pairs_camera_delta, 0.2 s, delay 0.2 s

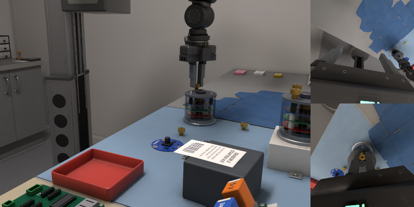R 134 -66 986, -1 97 26, 87 -12 48, 18. L 355 -457 1254, -1 97 26, -18 25 -95, 110. Base. Camera 1130, 1 -97 -26

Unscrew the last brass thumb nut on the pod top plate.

R: position x=+0 y=-1 z=+0 rotation rx=-0.1 ry=+17.8 rz=+4.8 grip=+15 | L: position x=+0 y=+0 z=+0 | base forward=+0 left=+0 turn_left=+0.0
